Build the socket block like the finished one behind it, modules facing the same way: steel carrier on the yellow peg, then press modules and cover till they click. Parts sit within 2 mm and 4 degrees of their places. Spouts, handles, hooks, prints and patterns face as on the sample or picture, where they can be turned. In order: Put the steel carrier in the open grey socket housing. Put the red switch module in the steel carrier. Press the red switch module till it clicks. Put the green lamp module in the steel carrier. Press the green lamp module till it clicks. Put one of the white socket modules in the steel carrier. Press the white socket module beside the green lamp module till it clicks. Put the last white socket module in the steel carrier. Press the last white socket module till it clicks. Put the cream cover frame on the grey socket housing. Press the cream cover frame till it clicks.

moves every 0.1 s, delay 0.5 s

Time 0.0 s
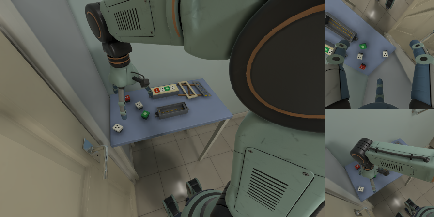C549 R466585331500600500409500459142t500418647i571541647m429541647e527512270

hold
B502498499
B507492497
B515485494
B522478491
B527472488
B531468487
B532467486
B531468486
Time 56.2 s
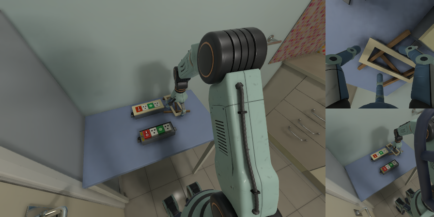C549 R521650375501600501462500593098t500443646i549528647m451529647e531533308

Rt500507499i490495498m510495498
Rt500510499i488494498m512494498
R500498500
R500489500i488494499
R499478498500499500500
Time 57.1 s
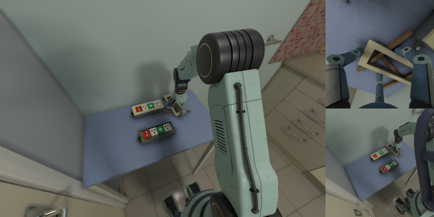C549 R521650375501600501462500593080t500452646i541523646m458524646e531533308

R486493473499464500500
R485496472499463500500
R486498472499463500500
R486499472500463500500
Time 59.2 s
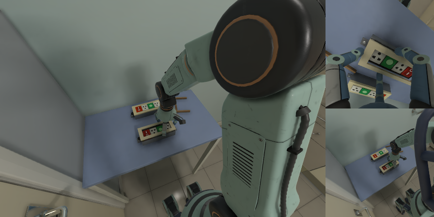C549 R502641337500600501406500467080t500452646i541524647m458524647e528516282

Rt500497500i503502500m497502500
Rt500495500i504502500m496502500
Ri503502500
Rt500498500i503502500m499501500
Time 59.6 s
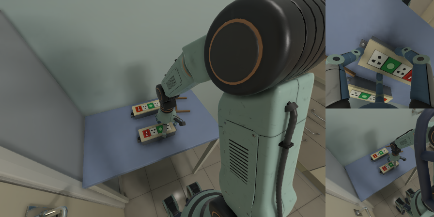C549 R502645337500600500405500468081t500451646i541524647m457524647e527518284

hold
hold
hold
R500492500
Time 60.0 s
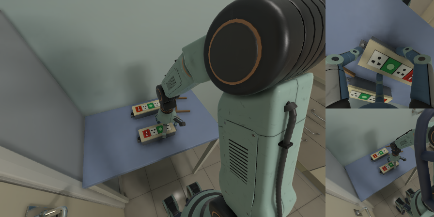C549 R502645337500600500405500468090t500447646i545526647m453526647e527518284

R500485500t500506500i495497500m505497500
R499487500t500512500i490494500m510494500
R497494500501500499500t500512500i490494500m510494500
R495498499501500498500t500512500i490494500m511494500
R493499498501500497500t500502500i497498500m504498500
R491500497501500496500t500506499i492495498m508496498
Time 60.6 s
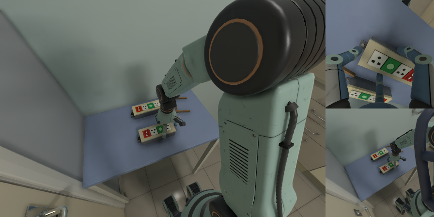C549 R502642337500600500405500468091t500447646i546527647m454526647e528516282

R490500497502500496500t500501500i498499500m502499500
R490500496502500496500t500505499i495497499m505497499
R490500496502500496500t500499501i501501501m499501501
R491500497501500496500t500503499i496498499m504498499
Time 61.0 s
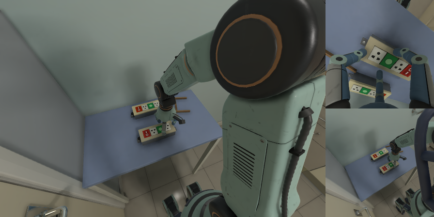C549 R500640336502600501405502468064t500461647i535520647m465520647e527516281

R492500498501500497500t500500501i500500501m499501501
R494501498
R497501498500500499500
R499503499m499500500
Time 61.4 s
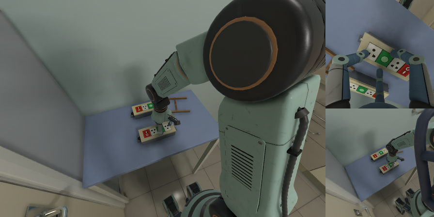C549 R497640335507600503406508468057t500463646i532518646m469518646e525516281

R499507500
R500508500
R501509500
R501512500i500501500
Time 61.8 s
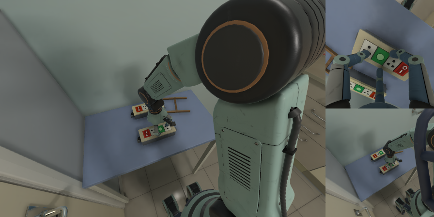C549 R493640334512599505406512468055t500464647i531518647m469518647e523517281

R501514500i500502501
Rm500502502
Ri500504503m500503503
Rm500504503
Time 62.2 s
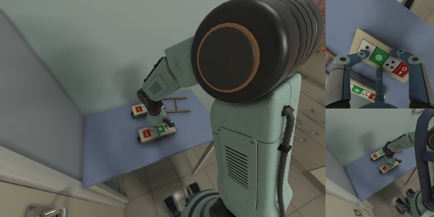C549 R493641334512599505406513468055t500464647i531517646m469517646e522518282

Ri499505503m500505503
R502511500t500494500i505509504m494508503
R502503500t500483500i517516503m483516502
R502491500i520518502m480517502
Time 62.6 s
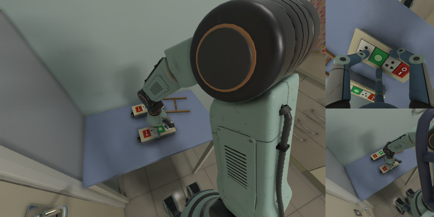C549 R493642334510599505406511468055t500464647i532515645m469516645e522518283

R502474497500500500500i523518500m478517500
R505458492499500503500i509504499m493503499
R512451481498500505500i499496499m502496499
R518455472498500506500i495493500m505494500
R520465468498500505500m504496500
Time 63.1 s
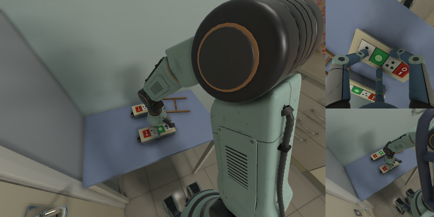C549 R493642334511599504406511468061t500458647i531518646m467519646e522518282

R519473468497500505500m502498500
R515483475
R510490483499500501500
R505495492
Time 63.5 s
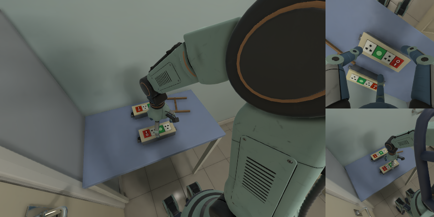C549 R497624328505600503406506468096t500447647i550530647m451530647e534510265

R502498497
hold
hold
hold
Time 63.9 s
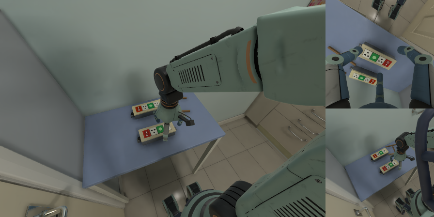C549 R503614317499600501405500467091t500447647i547527647m454527647e542507253

hold
hold
hold
hold
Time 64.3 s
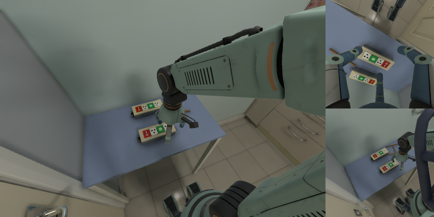C549 R505612314499600501405499467091t500447647i547527647m454527647e544507250

hold
hold
hold
hold
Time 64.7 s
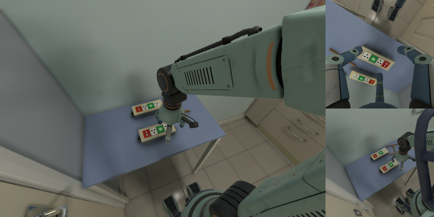C549 R505613315499600501405499467091t500447647i547527647m454527647e544507250

hold
hold
hold
hold
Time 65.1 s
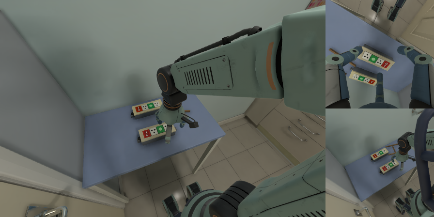C549 R505613315499600501405499467091t500447647i547527647m454527647e544507250

done
